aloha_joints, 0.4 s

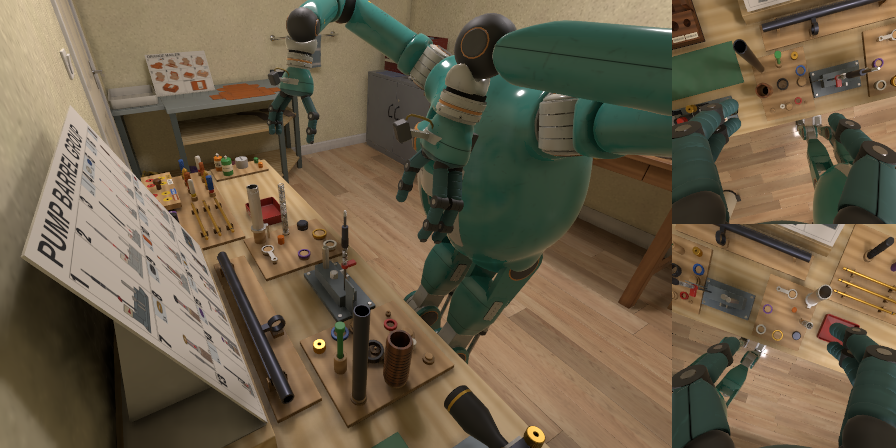R joints 127 74 -100 114 -70 67 -63, 453 -161 332, 21 16 -96, 57 -82 -1, 100, tips 0 -59 145, 12 57 147, -12 57 147. L joints 98 100 -62 137 -75 84 -34, 347 277 334, 27 -3 -96, -9 -100 0, 99, tips 0 59 145, 12 -57 146, -12 -57 146. Torso joints 475. Base. Camera 601 694 617, -24 -81 -54, -96 29 -1
[1.702, 1.753, -1.074, 2.393, -1.307, 1.463, -0.586, 0.79, 0.000, 0.059, 0.145, 0.012, -0.057, 0.146, -0.012, -0.057, 0.146, 2.210, 1.286, -1.743, 1.990, -1.217, 1.167, -1.096, 0.79, 0.000, -0.059, 0.145, 0.012, 0.057, 0.147, -0.012, 0.057, 0.147, 0.475, 0.000, 0.000, 0.000]

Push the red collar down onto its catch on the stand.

[1.702, 1.759, -1.073, 2.398, -1.307, 1.460, -0.587, 0.79, 0.000, 0.060, 0.145, 0.012, -0.058, 0.146, -0.012, -0.058, 0.146, 2.212, 1.285, -1.743, 1.993, -1.218, 1.169, -1.093, 0.79, 0.000, -0.059, 0.145, 0.012, 0.058, 0.147, -0.012, 0.058, 0.147, 0.475, 0.012, -0.002, -0.067]
